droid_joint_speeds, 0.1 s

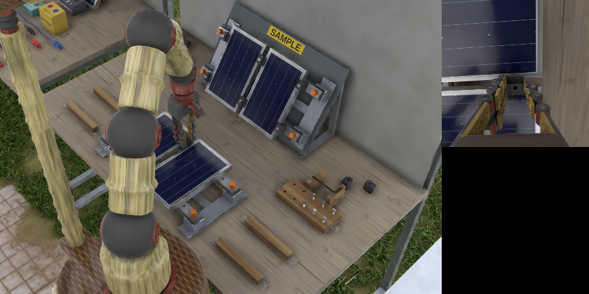R joints -39 31 18 97 0 35 -51, 479 370 110, -1 0 -100, 100 0 -1, 29. Torso joints 319. Base. Camera -321 -697 1475, 46 51 -73, 75 -67 0

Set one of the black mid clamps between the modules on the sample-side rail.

[0.00, 0.03, 0.02, -0.01, 0.00, -0.04, 0.00, 1.00, 0.000, 0.000, 0.000, 0.00]
